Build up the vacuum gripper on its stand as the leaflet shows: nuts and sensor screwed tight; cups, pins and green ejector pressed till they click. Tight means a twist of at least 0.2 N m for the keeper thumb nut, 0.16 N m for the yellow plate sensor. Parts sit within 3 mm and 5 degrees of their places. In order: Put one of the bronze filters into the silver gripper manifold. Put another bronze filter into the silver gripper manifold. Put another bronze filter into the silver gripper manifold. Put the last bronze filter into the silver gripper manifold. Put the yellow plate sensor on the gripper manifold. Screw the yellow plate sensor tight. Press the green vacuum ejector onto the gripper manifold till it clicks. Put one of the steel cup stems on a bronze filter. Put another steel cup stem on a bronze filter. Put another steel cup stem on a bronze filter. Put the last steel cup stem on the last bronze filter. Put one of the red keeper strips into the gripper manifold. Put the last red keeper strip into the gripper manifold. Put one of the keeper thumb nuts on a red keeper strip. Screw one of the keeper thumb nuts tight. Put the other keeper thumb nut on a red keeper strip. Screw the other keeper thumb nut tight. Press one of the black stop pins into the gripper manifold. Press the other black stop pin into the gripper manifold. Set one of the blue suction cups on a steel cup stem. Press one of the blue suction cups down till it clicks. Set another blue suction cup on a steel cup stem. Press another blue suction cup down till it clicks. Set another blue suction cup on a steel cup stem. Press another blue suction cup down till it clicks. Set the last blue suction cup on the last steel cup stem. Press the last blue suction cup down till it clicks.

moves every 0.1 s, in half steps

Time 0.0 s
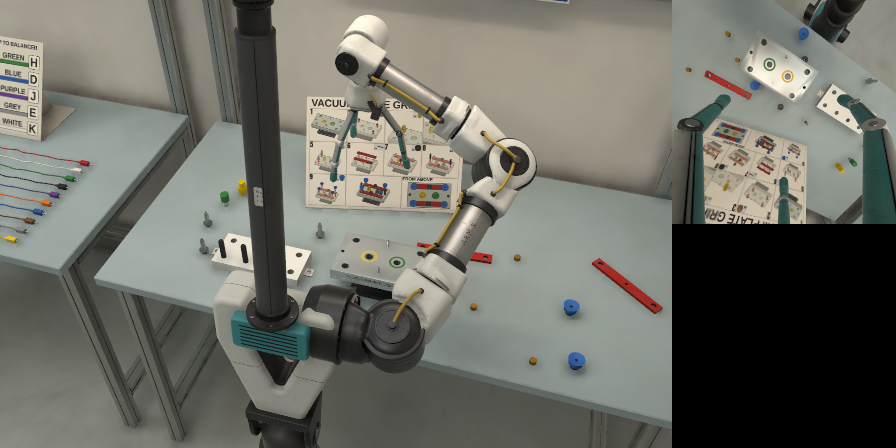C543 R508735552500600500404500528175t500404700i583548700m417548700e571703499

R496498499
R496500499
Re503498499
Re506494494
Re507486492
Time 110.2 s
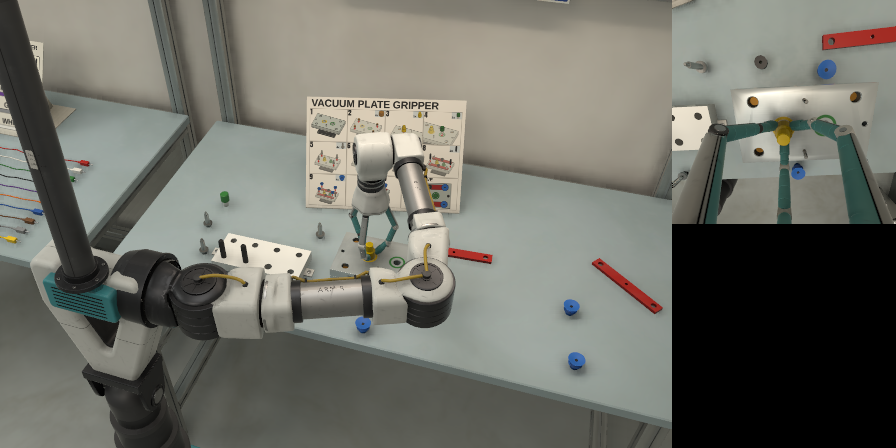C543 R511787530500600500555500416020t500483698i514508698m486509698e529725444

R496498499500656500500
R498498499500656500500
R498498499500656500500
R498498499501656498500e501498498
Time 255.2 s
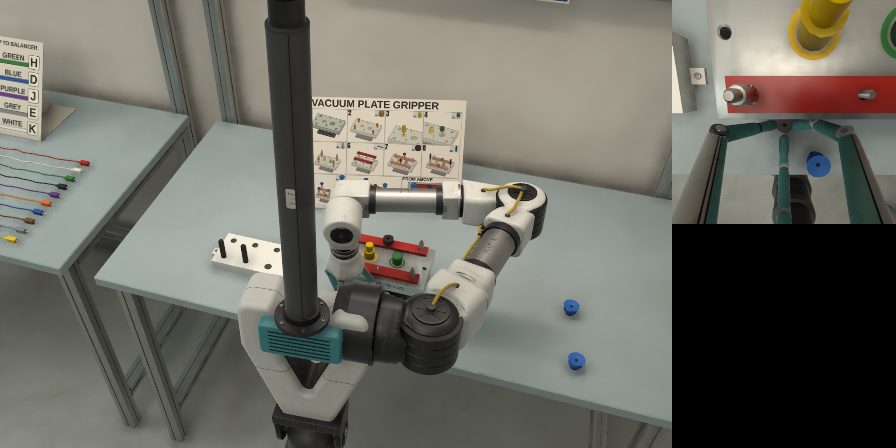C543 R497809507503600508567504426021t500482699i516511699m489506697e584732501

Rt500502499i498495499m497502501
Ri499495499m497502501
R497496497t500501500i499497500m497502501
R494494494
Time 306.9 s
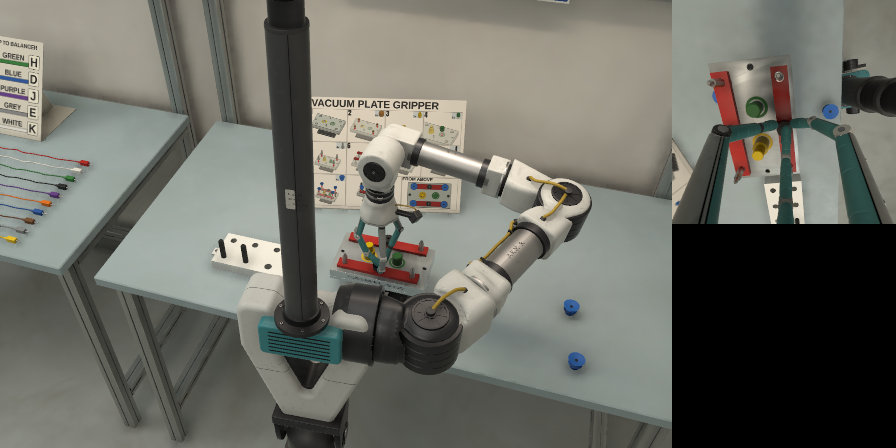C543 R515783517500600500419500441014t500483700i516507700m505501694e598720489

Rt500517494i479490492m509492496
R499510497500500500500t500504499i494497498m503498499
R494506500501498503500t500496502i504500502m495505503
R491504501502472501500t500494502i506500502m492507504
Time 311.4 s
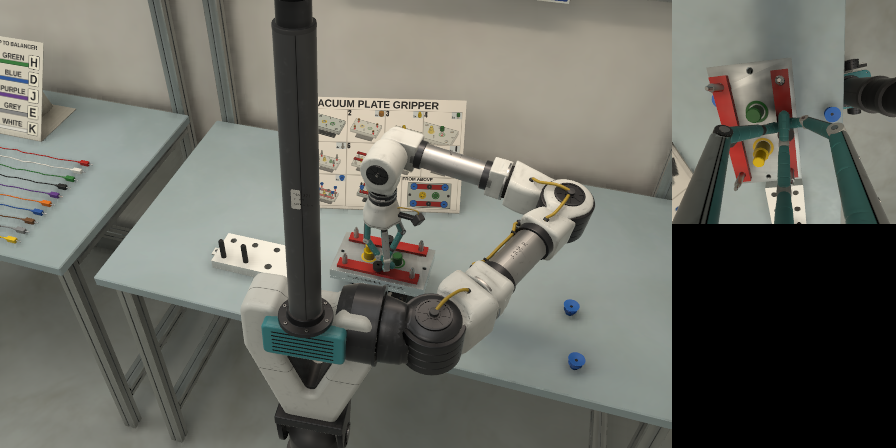C543 R516785516500600500419500441023t500488698i512496697m525485687e598720489

R490498499500416500500t500501499i499503500m497502501
R490498499500386500500t500503499i497502499m498501500
R492498500500384500500t500502499i498502500m498501501
R492498498500402500500t500503499i497502499
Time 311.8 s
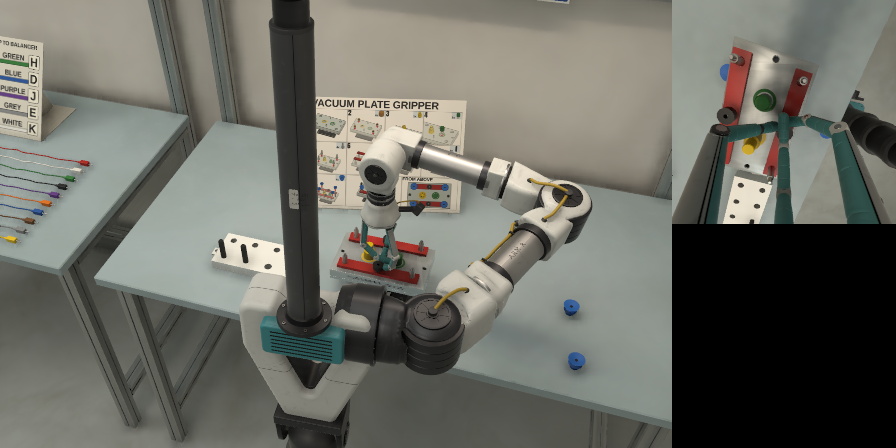C543 R516785516501600500456500410024t500485698i515499698m522487687e598722489

R494498498499436502500i495501498
R494498498501470503500t500500501i493505500m483510511
R494498498499506502500t500507498i483498496m492505506
R494498498500536500500t500515494i475490490m506497497
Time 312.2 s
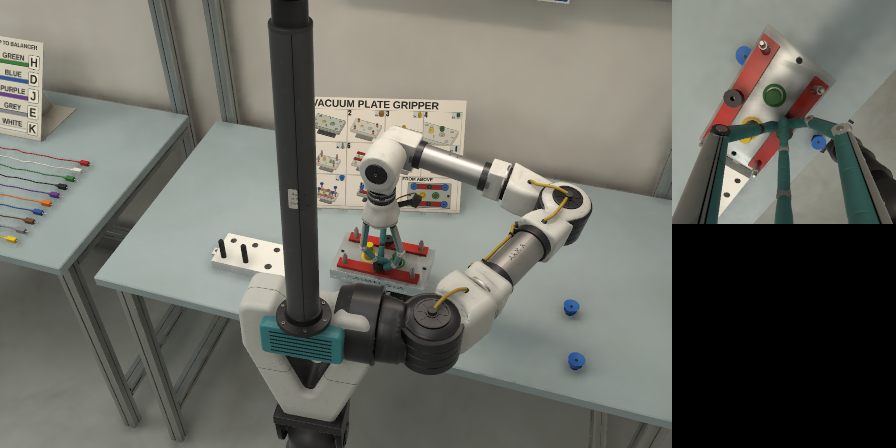C543 R516785517500600500478500402018t500486698i514503699m515491693e599722489

R492500498500576500500t500517493i473487488m514493491e506492494
R490498497500606500500t500517494i473487488m511494493
R491496495502610501500t500515495m503498498
R489496494500592500500
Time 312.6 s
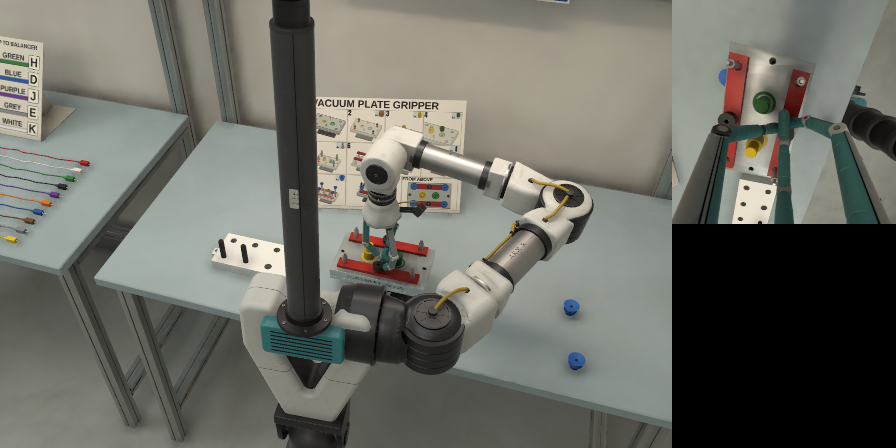C543 R516785517500600500437500422024t500489697i513498697m527484685e599721489

R491498495500558500500i473493489
R489496496t500515495
Rt500516495i478495491
R485496500501504503500
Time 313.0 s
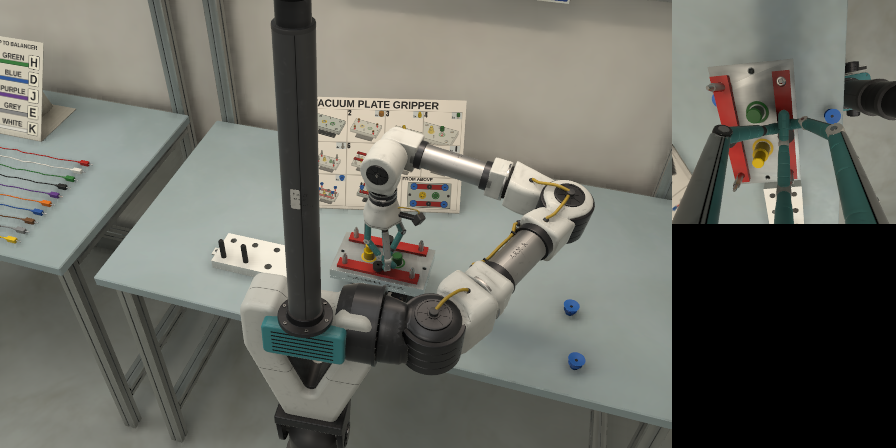C543 R517785516501600500420501440020t500490696i509495697m526485686e599721489

hold
Ri477494490
hold
Rt500512495i483495493
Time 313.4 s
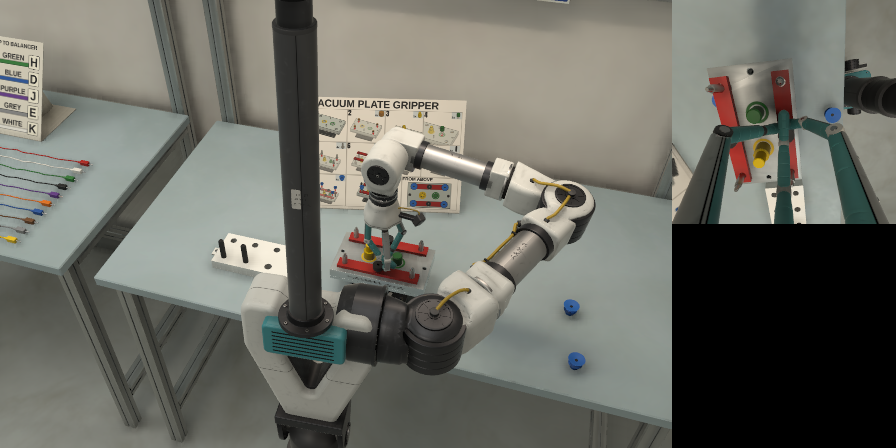C543 R517785516500600500419500442020t500491697i509495697m526485686e599721489

R485496500500500500500t500504499i494498498
R485496500500498500500t500499500i500501500
R488496498500480500500i500502500m499501500
R490498499500456500500t500500499i500503499m498501500
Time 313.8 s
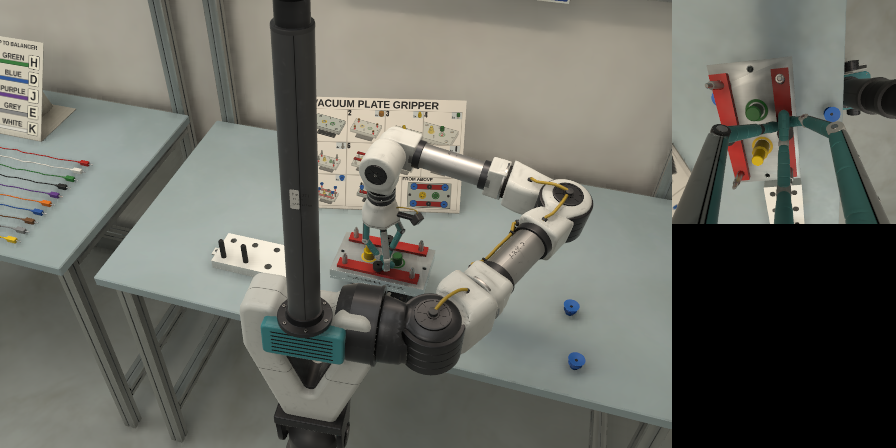C543 R516785516501600500421501439026t500486698i513494697m526485685e598720489

R492498500499416502500t500500499i500503499m497502501
R492498500499388502500t500502499i498503499
R494498500499384502500
R494498498500402500500t500504499i495502499
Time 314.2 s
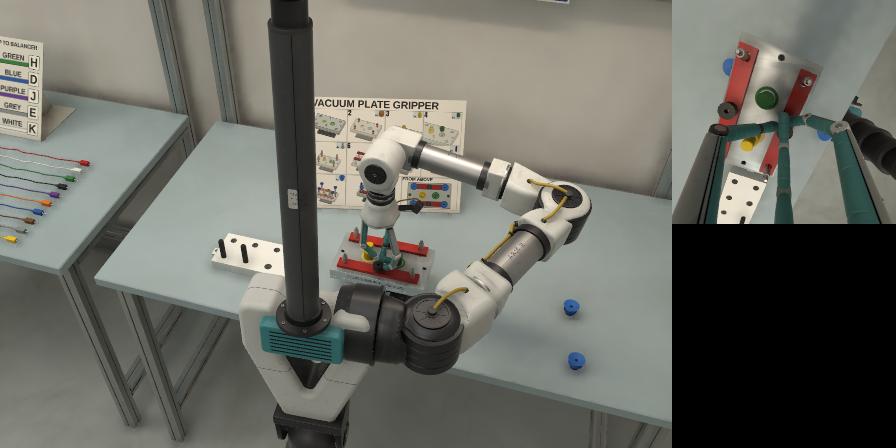C543 R516785516500600500456500410026t500485697i516498697m523486686e598722489

R496498499502436501500t500504499i494500499
R494498498502470501500t500499501i493507500m482511512e507496492
R494498498500506500500t500506498i485499496m491506507
R494498498500536500500t500514495i476491491m504498498
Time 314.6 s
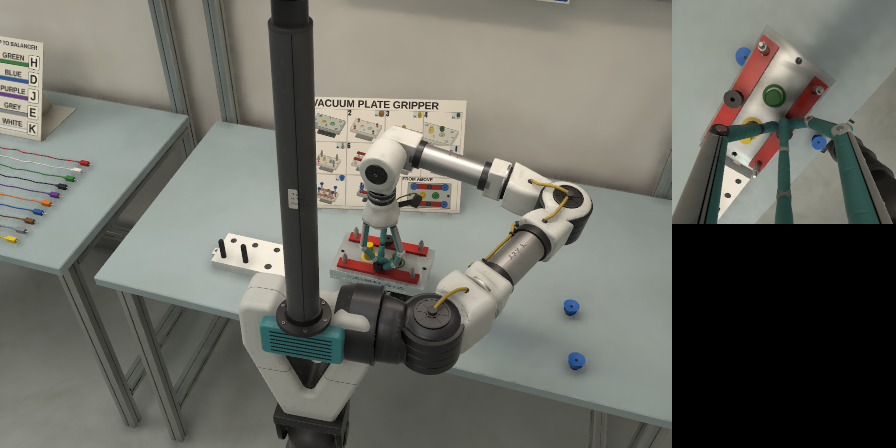C543 R516785517500600500476500403017t500486697i514502698m515491693e599722489

R492500498500576500500t500517494i474487488m514492491
R492498498500606500500i474487488m511494493
R491498495499610502500m504498497
R489498494499592502500m499501501
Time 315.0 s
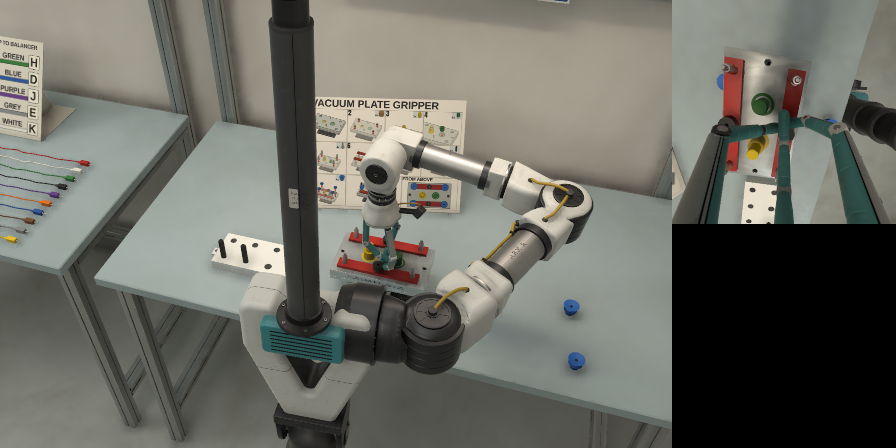C543 R516785517500600500432500426023t500489696i512497697m527485685e599721489

R489498494499558502500t500514495i474492489
R489496496502530501500t500515495i476494491
hold
hold
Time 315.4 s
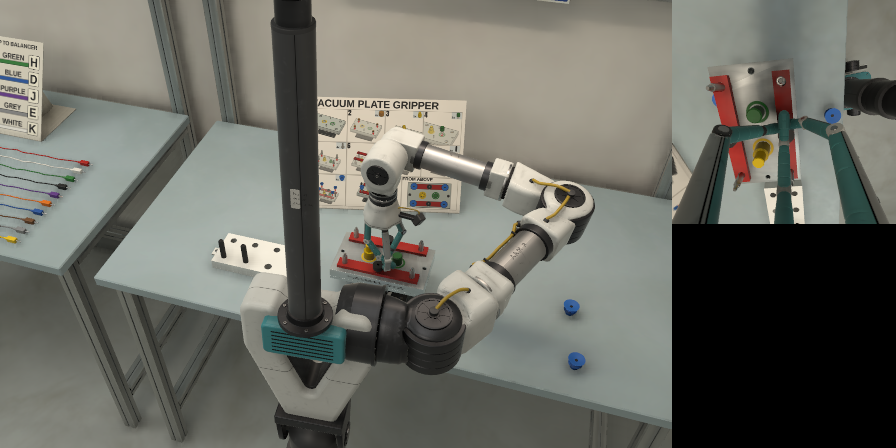C543 R517785516501600500420500441020t500490696i509495696m526485686e599721489

hold
hold
R485496500499502502500t500511496i484495493
R485496500499498502500t500504499i494498498
R486496498499470502500t500499500i500501500
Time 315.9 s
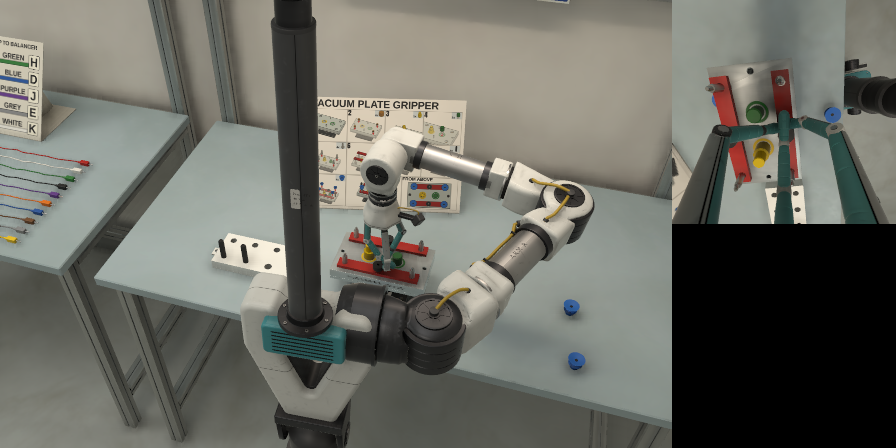C543 R517785516501600500419501442021t500490696i509495696m526485686e598721489

R488496498499438502500i499501500
R490498499500410500500t500501499i499502499m498501500
R492498500500402500500t500502499i499502499e506508495
R492498500500426500500e506500494
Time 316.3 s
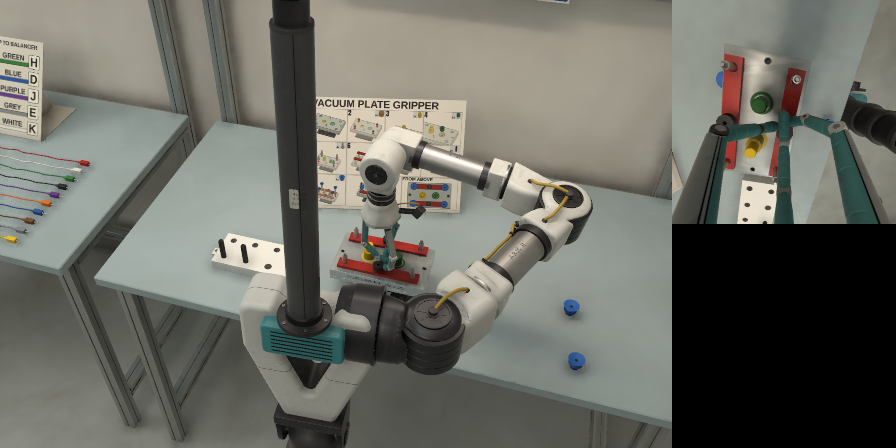C543 R516785516500600500439500420026t500485697i514496697m525485686e598722489

R494498498500462500500t500498501i493509500m480512512e509502492
R494498498502512501500t500506499i482501496m490506508
R494498498502552501500t500514495i473493490m503498499
R492500498499580502500t500517494i470490488m512494493
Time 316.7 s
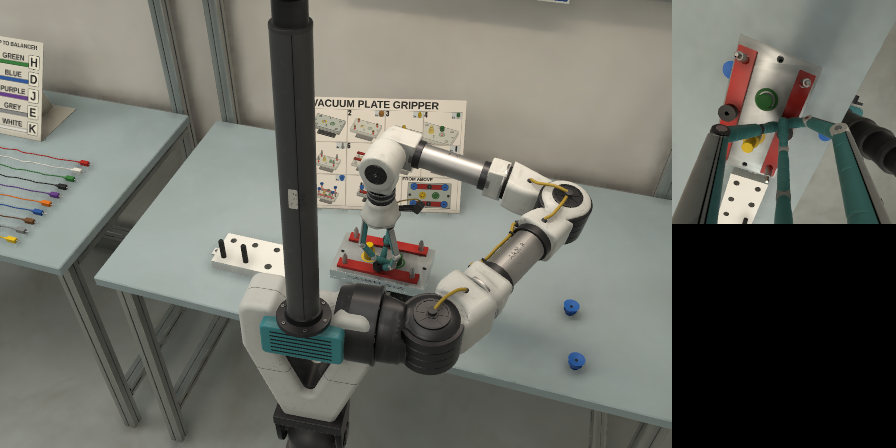C543 R516785517501600500450501413017t500487697i513500698m516489692e598721489

R492498498499588502500t500516494i470491488
R490498497499568502500m504498497
Rt500515495
R485496502502518501500i475495490m499501501
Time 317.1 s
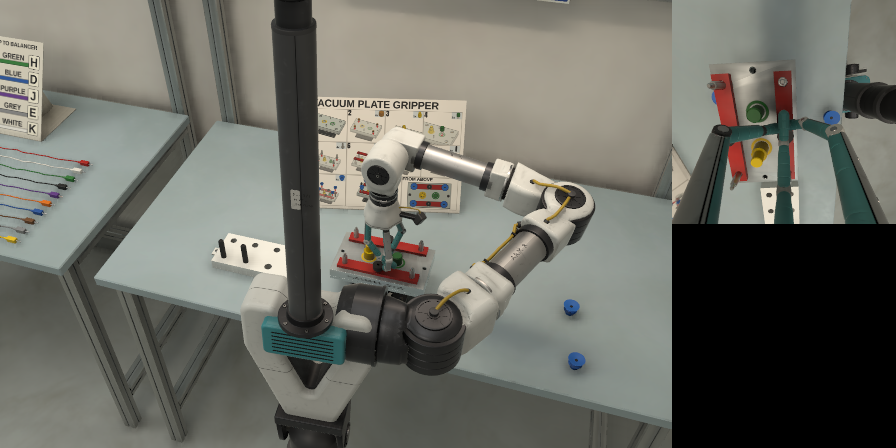C543 R517785516500600500421500439019t500490696i508496697m526485685e599721489

hold
R485496500
hold
hold
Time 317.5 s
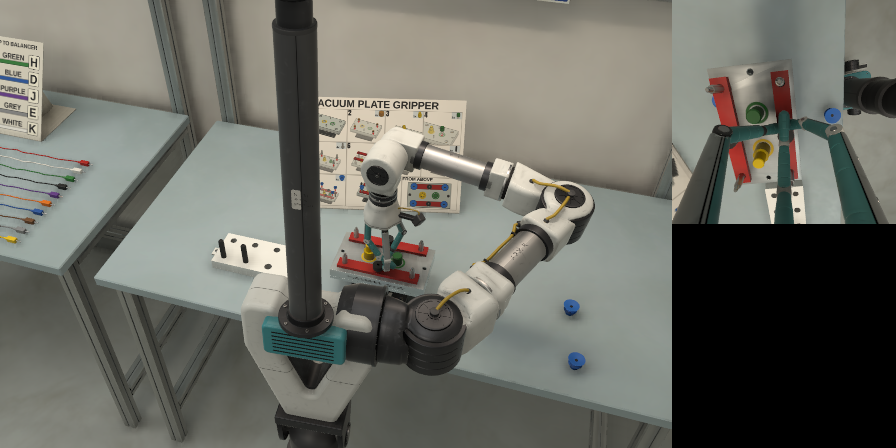C543 R517785516501600500419501442019t500491696i508496697m525486686e599721489

R485496502499500502500t500511497i481495493
R485496502499498502500t500504499i493499498
R485496502499482502500t500500499i500501500
R487498500501456503500t500500499i500502499m499501500e507498490
R490498499502416501500t500500499i499502499m498501500e507502492
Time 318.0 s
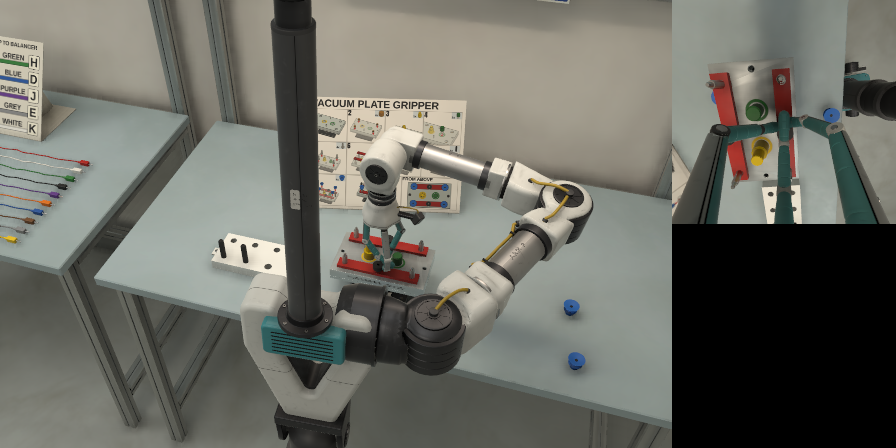C543 R516785516500600500423500436025t500486697i513495698m525486686e598721489

R492498500502386501500t500503499i497502499e507504492
R492498500500384500500t500502499i497502499m498501501
R494498498500400500500t500503499i495501499
R494498498499436502500t500504499
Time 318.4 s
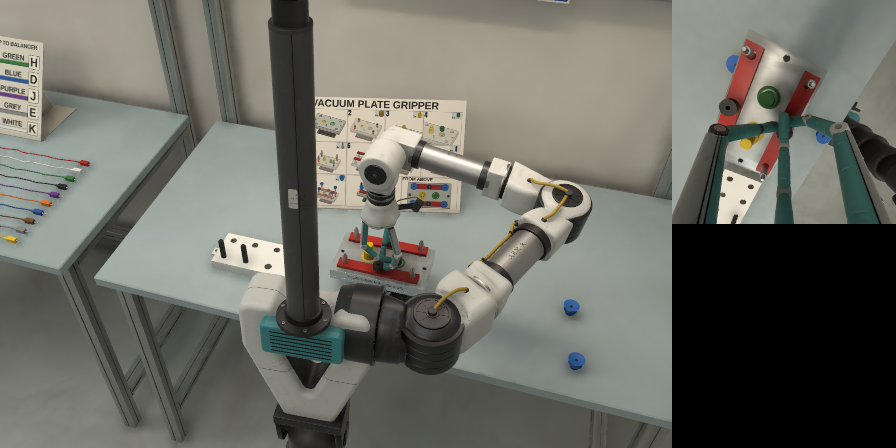C543 R516785517500600500468500405025t500485697i515500698m523487687e598721489

R494498498499470502500t500498501i492505499m482510511
R494498498500506500500t500506499i483498495m491505507
R492500498500536500500t500514495i475491490m504497498
R492500498500576500500t500517494i473487488m513493492
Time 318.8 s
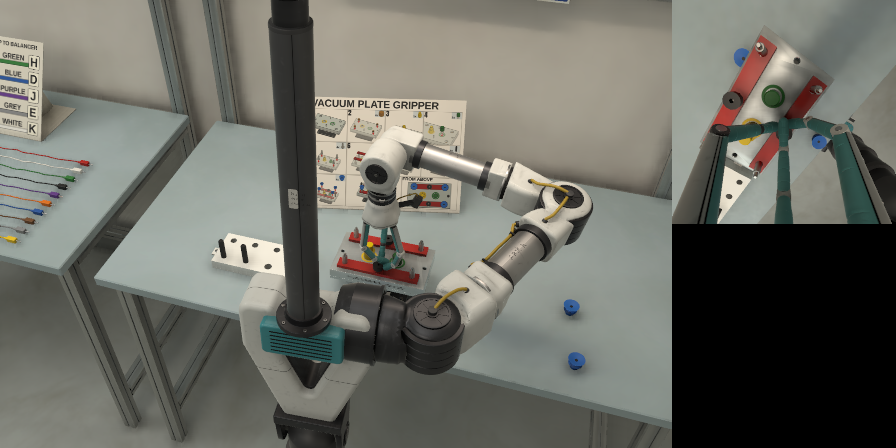C543 R516785517500600500473500404017t500487697i513502698m516490692e599722489

R490498497500606500500i473487488
R490498497502610501500t500515495m504498497
R489498496502592501500m500500501
R489498494499558502500i474492489m499501501
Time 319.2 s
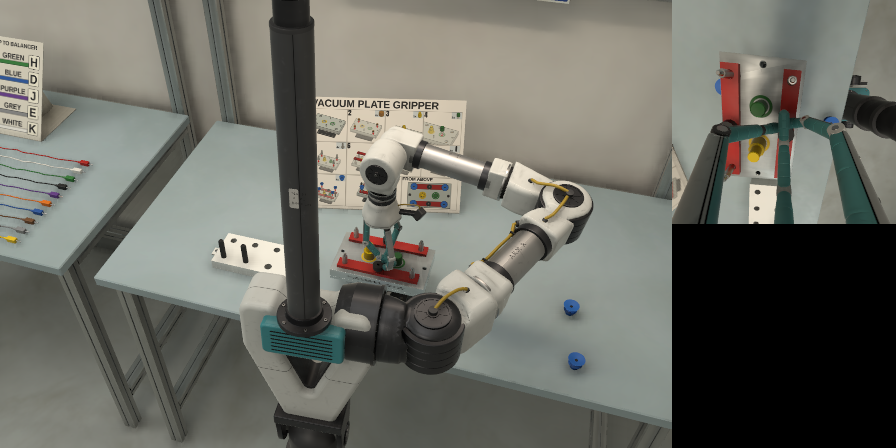C543 R517785516501600500428501430021t500489696i510496697m526485686e599721489

R488496498499530502500t500515495
R487496500499512502500
hold
hold
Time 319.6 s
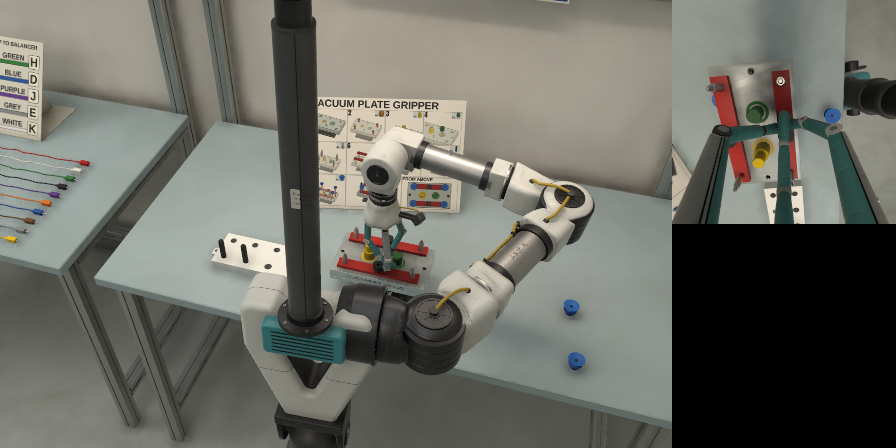C543 R517785516501600500419500441020t500490696i509495697m526485686e599721489

hold
R485496500502500501500t500511496i482495493
Rt500504499i494498498
R485496500500482500500t500499500i500501500
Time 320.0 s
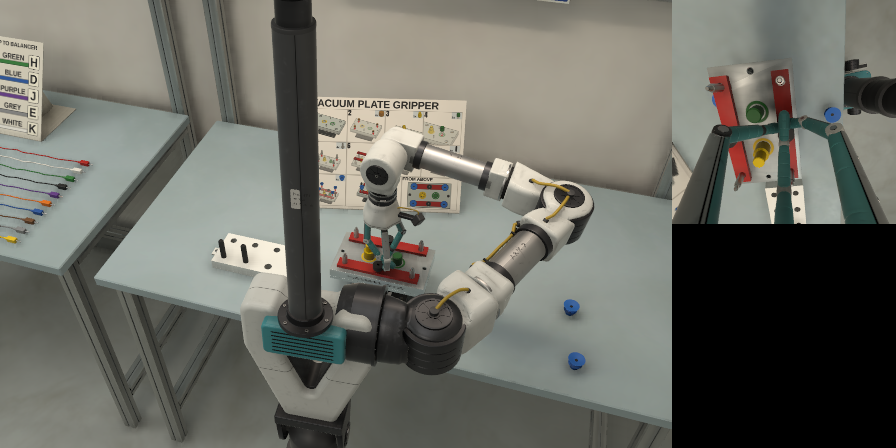C543 R517785516501600500419501442022t500489697i511495697m526485686e598721489

R488498498499456502500t500499500i500501500m499501501e507498492
R490498499499418502500t500500499i500502499m497501500e509502490
R492498500499388502500t500503499i497501499m499501500
R492498500500386500500t500503499i497502499m498501501
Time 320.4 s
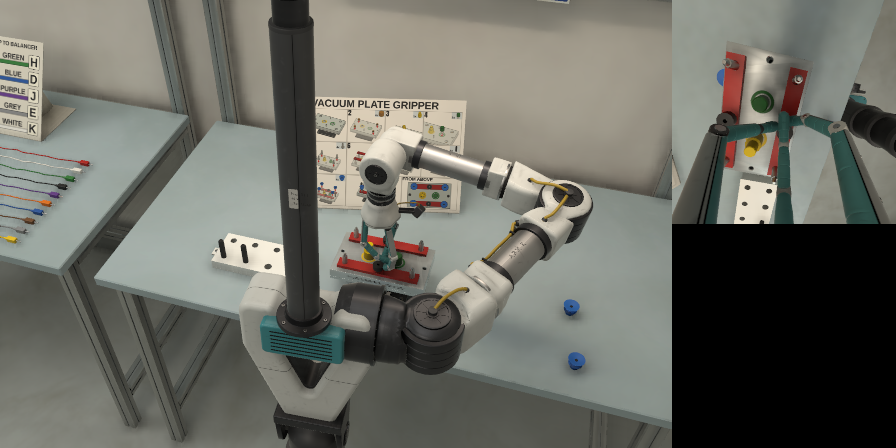C543 R516785516500600500449500414026t500485697i515496698m524486686e598721489

R494498498500402500500m499501501
R494498498500436500500i494500498
R494498498499470502500t500499501i492506499m481511511
R494498498502506501500t500506499i483499496m490505507
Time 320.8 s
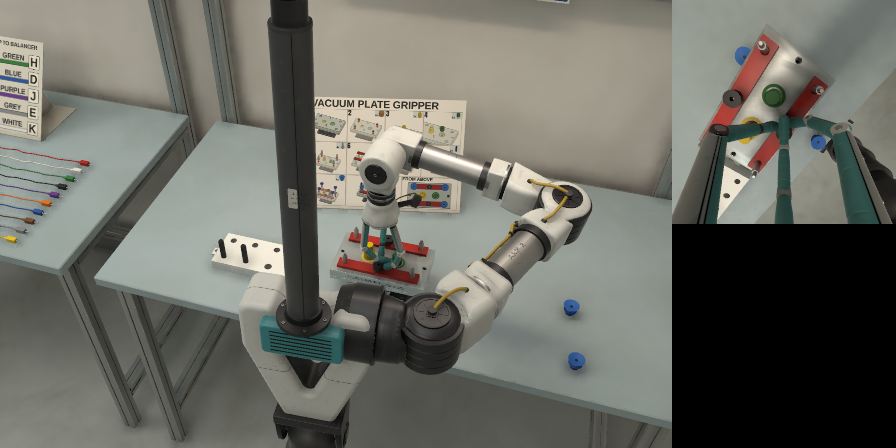C543 R516785517500600500479500402019t500484698i514502699m515491692e598722489

R494498498502536501500t500515495i474491490m504498498
R492500498502576501500t500517494i472487488m513493492
R490498497499606502500t500516494i472486487m511495493
R489498496499608502500
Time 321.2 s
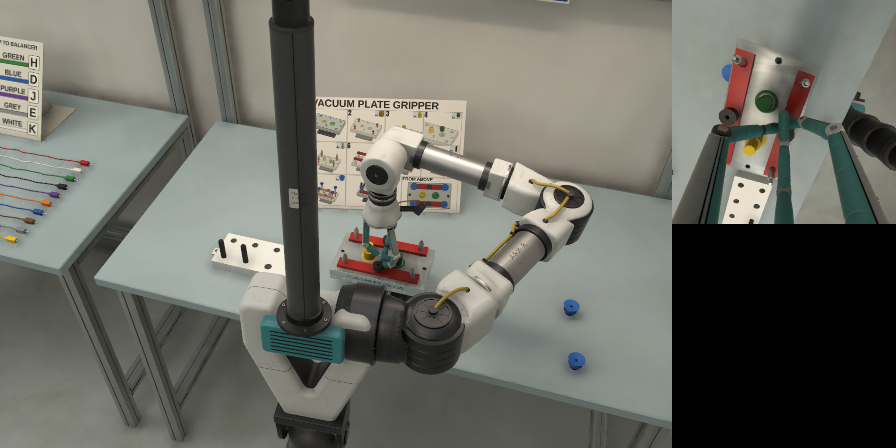C543 R516785517500600501443501418021t500490696i504492694m526483684e599722489

R489498494499592502500t500515495i475496490m500500501e504494495
R490496491500558500500m499503502
R490496491500532500500
Rt500514495
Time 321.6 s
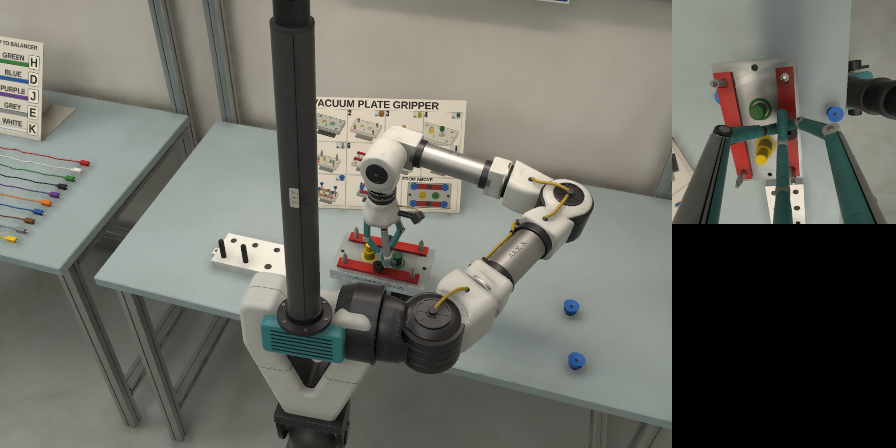C543 R516785518500600501420501441021t500491696i505490695m526482684e599720489

Ri478500492
Rt500492503i498512505m471519515
hold
Rt500497503i507514504m466524514
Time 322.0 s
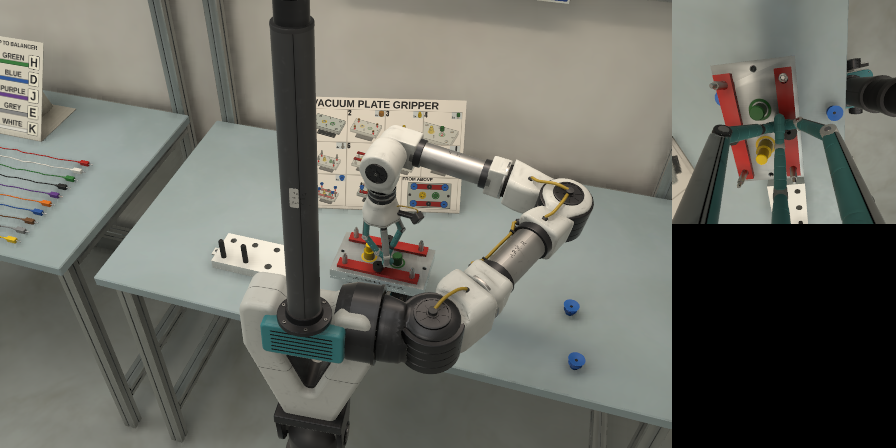C543 R516784518501600501419501442020t500485699i505490697m515482688e598720489

R491500489497500501500t500495501i512517503m465525512
R489502488497498501500t500493499i518523502m465525510
R486500485497482501500t500493499i523522503
R488500486497456501500i526525504m482520507
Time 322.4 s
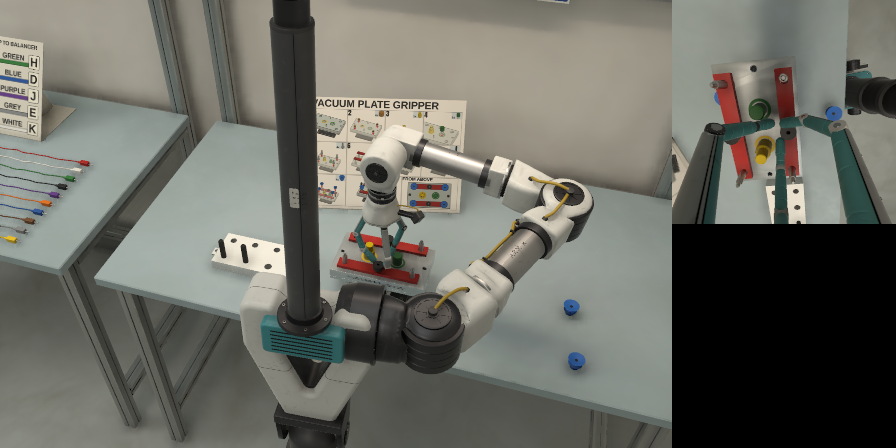C543 R516784517500600500421500439031t500477699i520504698m479506699e598720489

R490502491499418502500i524529506m496509501
R496500499500388500500t500502500i499506501m504502500
R500500500500386500500t500508500i491497500m508497500
R499498497500404500500t500509500i490493500m509495500
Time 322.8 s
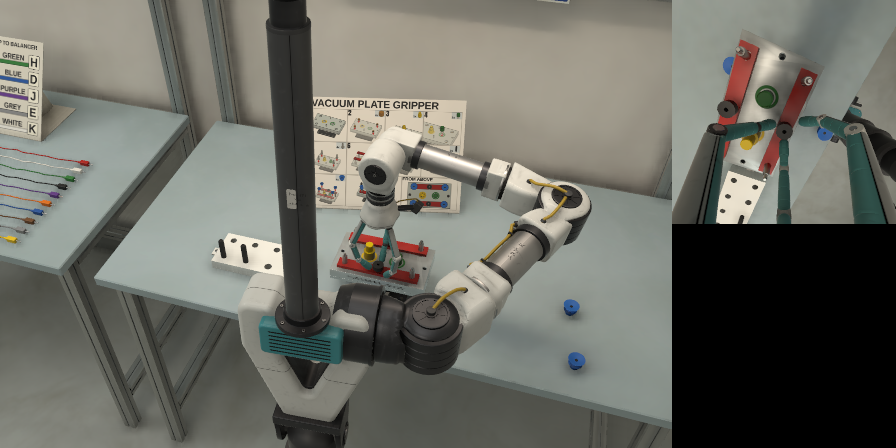C543 R515785516500600500463500407031t500482699i525516700m484509699e598722489

R498498499500440500500t500504500i491492499m504498500
R498498499500474500500t500499500i496496500m500501500
R499498497500508500500i496497500m500501500
R499498497500540500500i496498500e504490493
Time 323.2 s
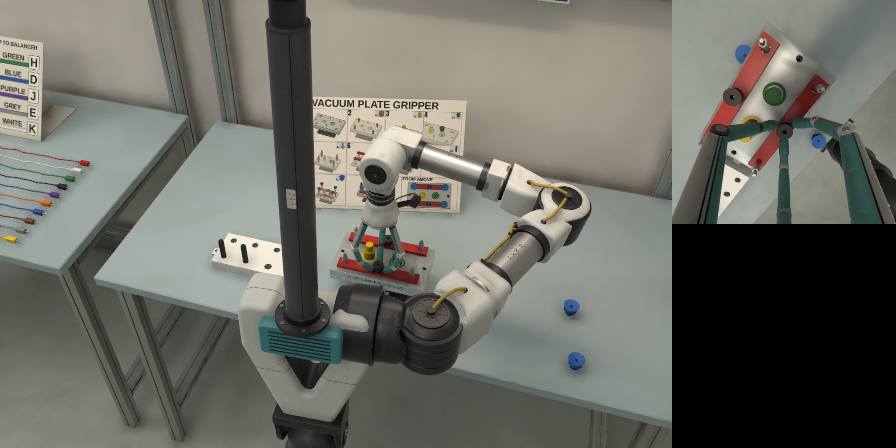C543 R515785516500600500477500403025t500482699i518510699m484509700e599723489

R499498497500580500500i496498500
R498498499501610498500i496498500
R496498499500610500500i496498500
R496498499500592500500t500507498i491495497m510493496
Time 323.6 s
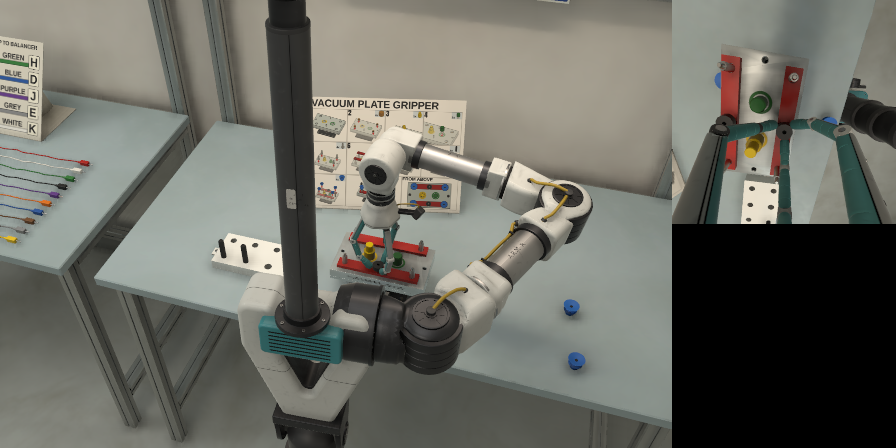C543 R515785516500600500432500427023t500482699i515508700m484510700e599721489

R496498499500558500500t500516495i481490492m521487492
Rt500515495i480490492m520488492
Ri480492492m518487492
Ri479493492
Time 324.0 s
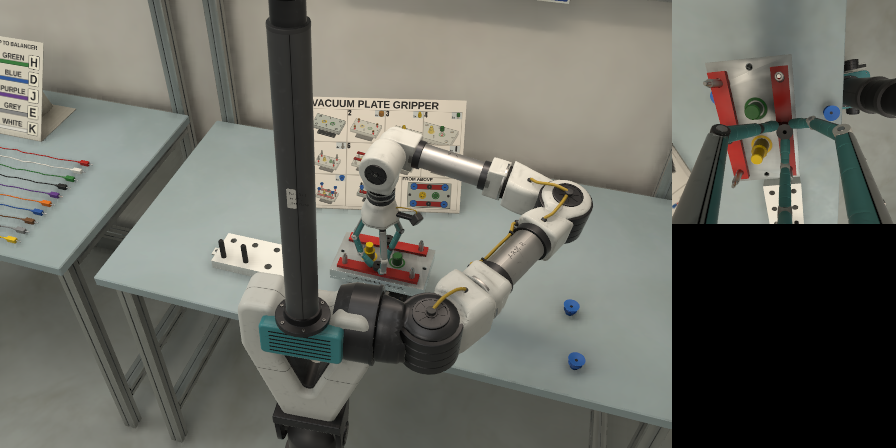C543 R515785516500600500419500441019t500484699i515505699m487510699e599721489

hold
Ri479494492
R496498499500504500500
R496498499500516500500
R496498499500536500500
R496498499500574500500i479495492m516486492
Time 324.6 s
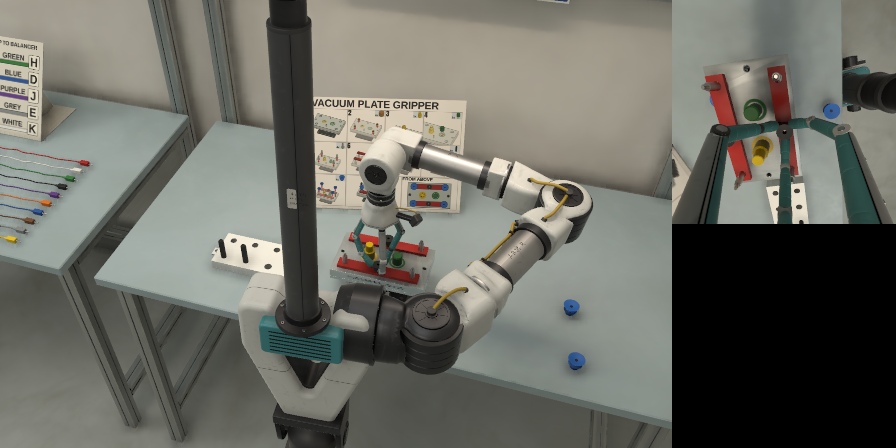C543 R515785516500600500416500446019t500485699i515505699m487510699e599721489

R498496499501606498500t500516494i475495491m518483491
R498496499501606498500t500518494i472495490m520480490
R496496499500586500500t500519493i468496488m521476488
R496496499500554500500i467500488m518473488
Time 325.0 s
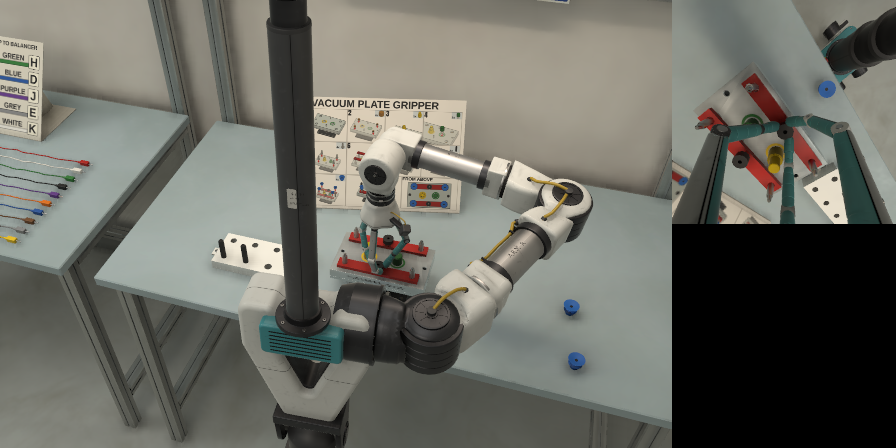C543 R516785516500600500401500489018t500486698i516500698m492514698e599720489

Ri466503489m515470489
Ri466506489m513468489
Rt501519493i465507489m512466488
Rt501519493i465509489m512465488
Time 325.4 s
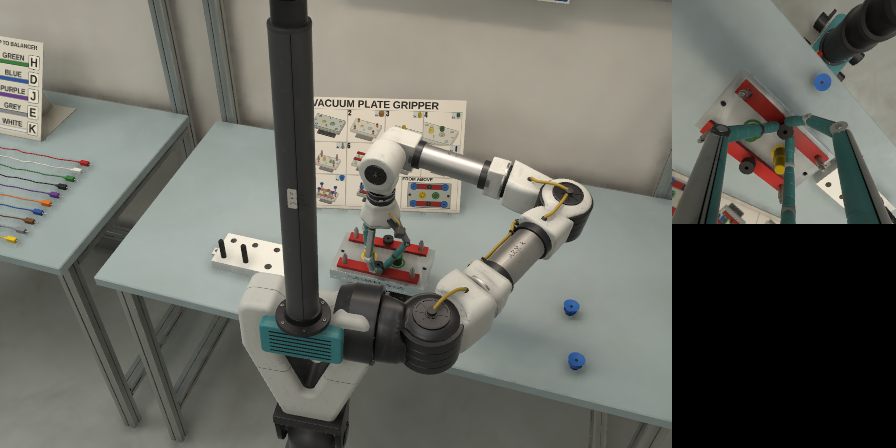C543 R516785516500600500400500506018t500486698i516498698m493515698e599720489

hold
Rt501514495i475501492m514476491
R496496499500504500500t500505498i492501498m504492498e506496494
Rt500499500i500501500m499500500e506496494
R497496497500490500500t500499500i501502500m498500500
R497496497500468500500t500499500m497500500
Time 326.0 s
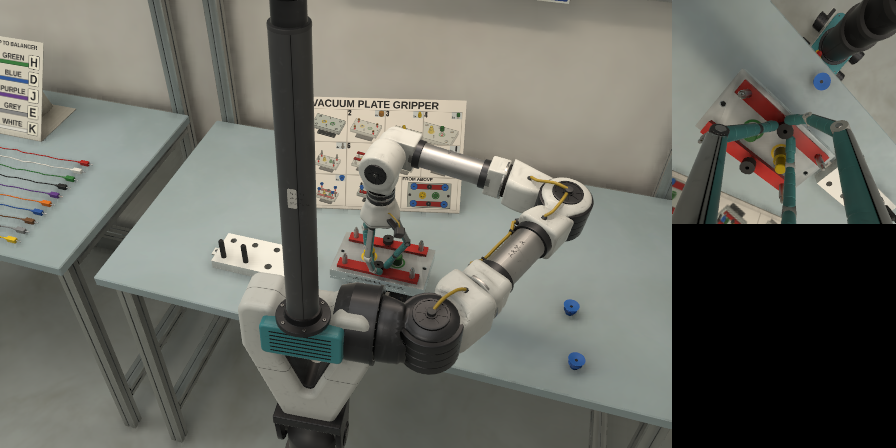C543 R516785516500600500400500506022t500483698i518498698m493516698e599719489

R496498499500428500500t500499500i501503500m497500500
R496498499500390500500t500495500i505506500m493501500
R496498499500364500500t500493501i504510501m491499501
R498498499500352500500i502509501m492497501e506510495
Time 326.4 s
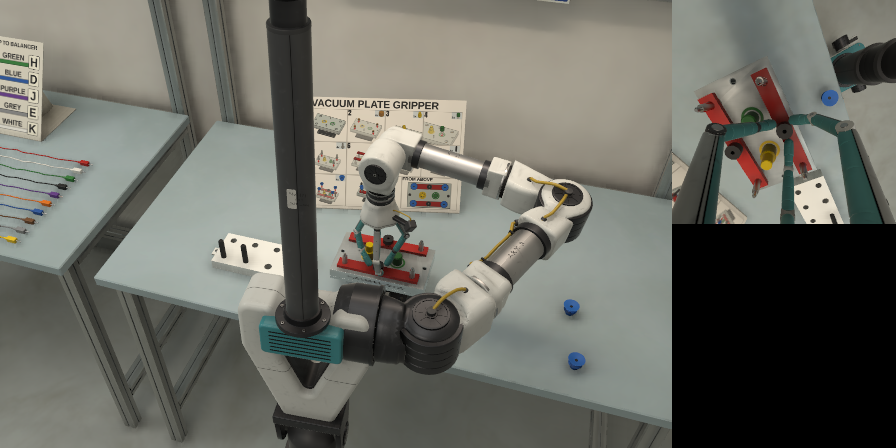C543 R515785516500600500408500460031t500478699i522505699m485516699e599721489

R499498497500346500500i499506501m495497501
R499498497500344500500i499503500m497498500
R497498497502344501500m498499500
R496498499502350501500t500502500i497500500m502497500
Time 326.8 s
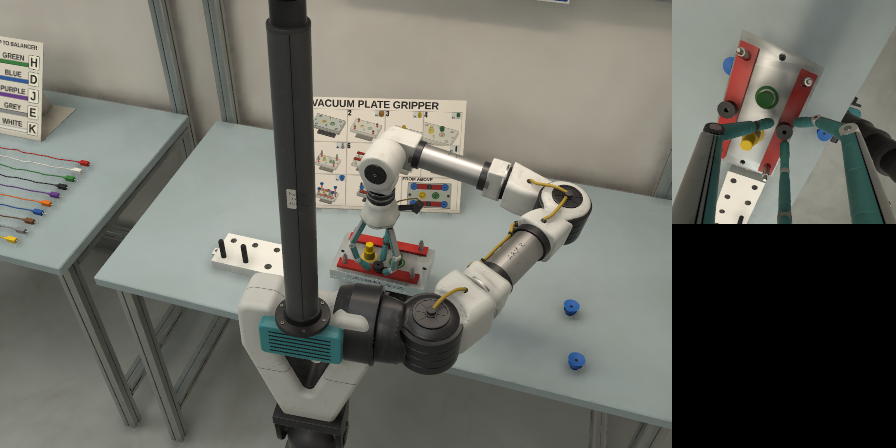C543 R515785516500600500467500406035t500476699i521511699m480513699e599722489

R496498499500374500500t500508500i493497500m507495500
R498498499500406500500t500502500i497499500m502498500e504500495
Rt500509497i489494496m511494496
R499498497500478500500t500503500i497498500m501500500
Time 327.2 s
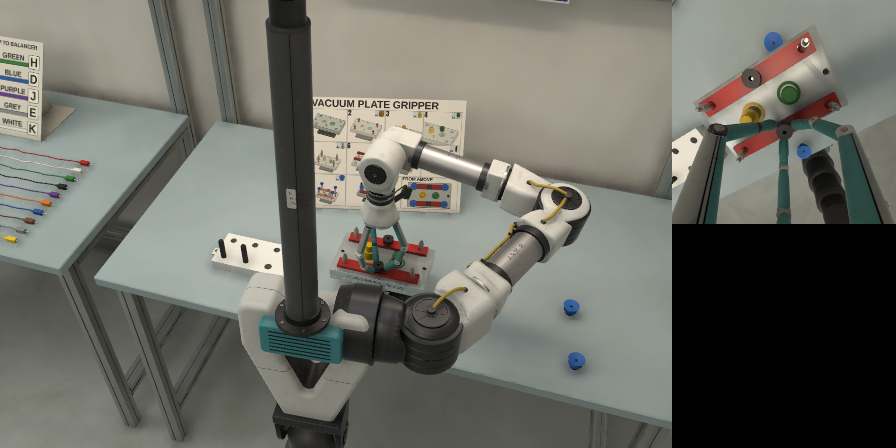C543 R515785516500600500524500403023t500482698i515509699m484509699e598723489

R499498496500506500500i502501501m499501501
R499498496500526500500t500502500i495497499m507497499
R498498493500538500500t500511496i484491494m518490493
R498498493501544498500t500519492i475485489m526485488
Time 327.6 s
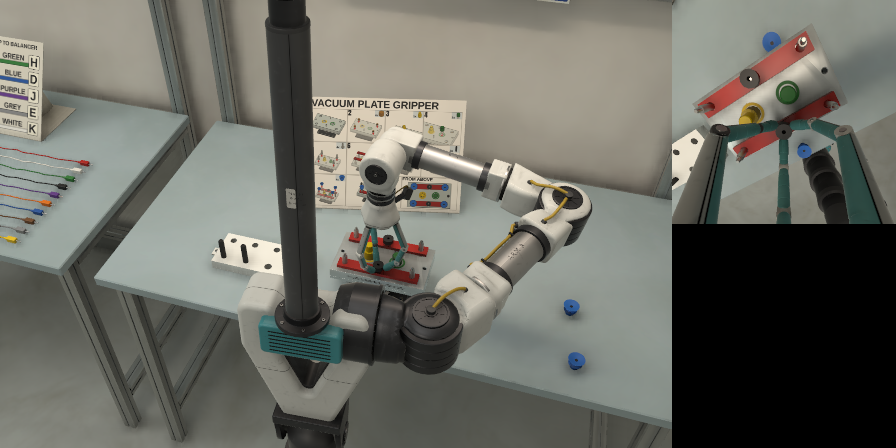C543 R515785516499600500516500401020t500483699i514508699m485508699e599723489

R497498495501546498500t500520492m525486488
R497498495501546498500i475488489m524486489
R499496496500546500500t500519493i474489489m522486490
R499496496500546500500i473490489m520484491
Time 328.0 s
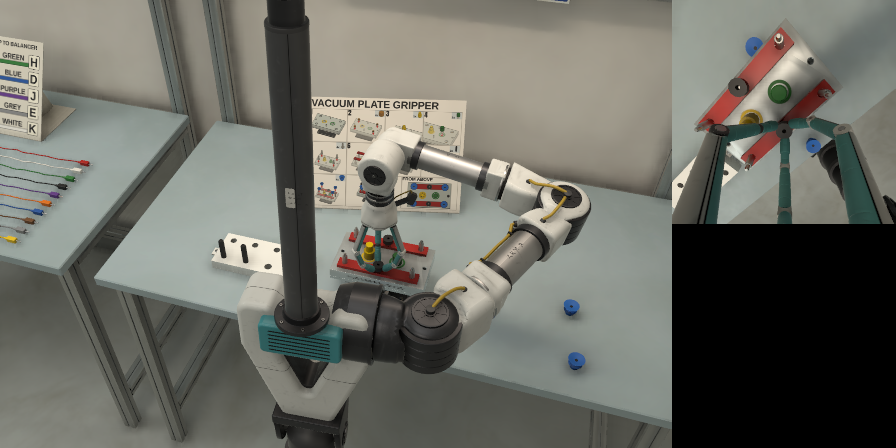C543 R515785516500600500493500400019t500484698i516505699m488509698e599722489

R499496496500546500500i472491489m519483491
R499498496500548500500t500519493i471493489m518482491
R497496495500548500500i472494489m518480490
R495498496500546500500t500519493i474496490m519479489
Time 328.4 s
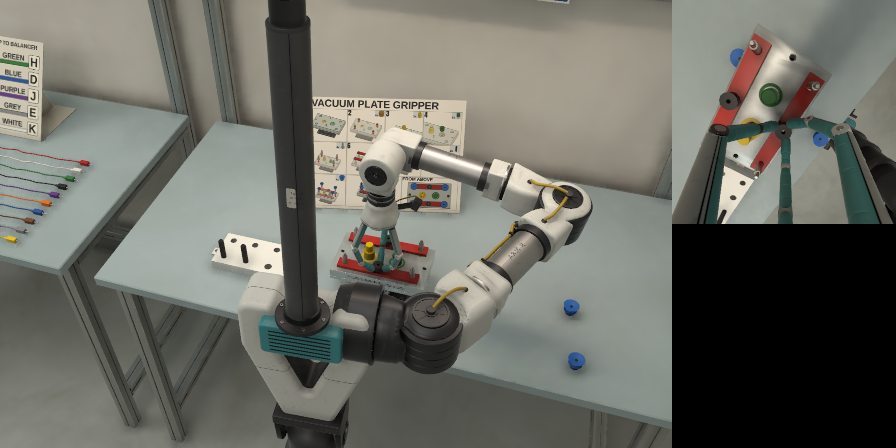C543 R515785516500600500468500405018t500484698i514502698m488511699e599722489

R495496496500546500500i474498490m518477489
R495496496500546500500i473499490m517476489
R495496496500548500500i472501490m516474489
R492496498500548500500i472503490m514472489
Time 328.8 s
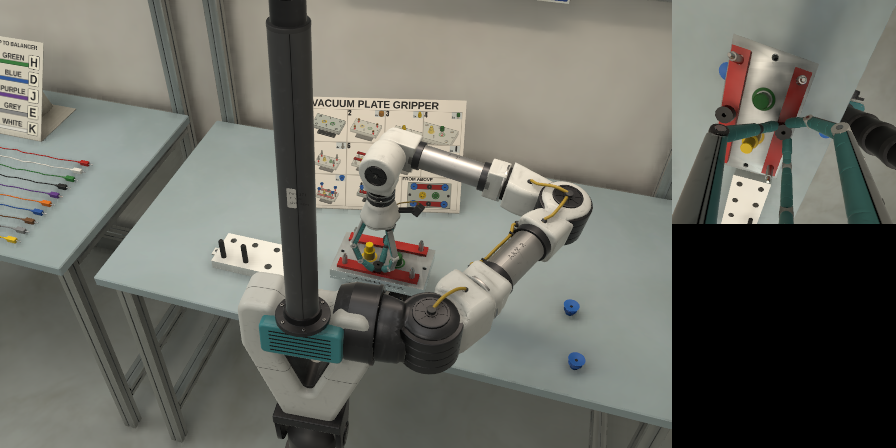C543 R516785516500600500447500415018t500484698i514500697m490512698e599722489

R492496498500548500500i471504491m513470489
R492496498500548500500t501518494i471506491m512468489
R492496498500548500500t501518494i471508491m513468489
R492496498500546500500t501518493i470510491m513468488
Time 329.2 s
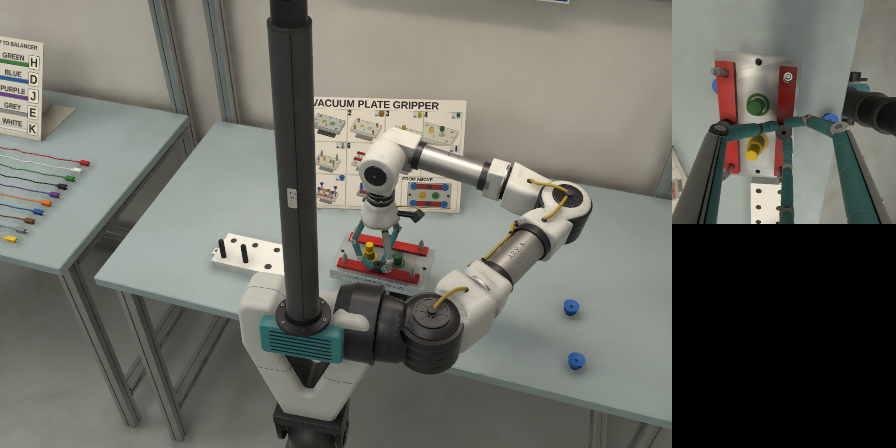C543 R515785516500600500428500430018t500484698i514498697m490513698e599721489

R492496498500534500500t501519493
hold
Rt501518493i474513492
hold
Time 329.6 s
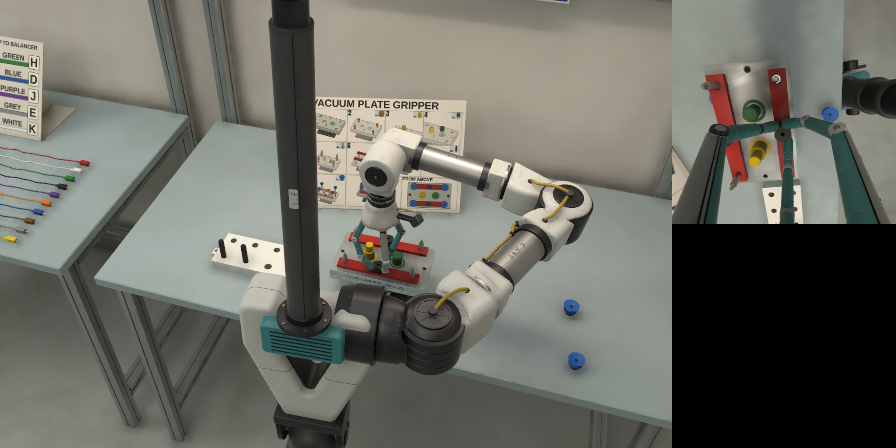C543 R516785515500600500419500441016t500485697i511497697m490514698e598721489

hold
hold
Rt500509497i488503497m510486495
Rt500500501i499500500m500500501
Rt500499500i501501500m499500500
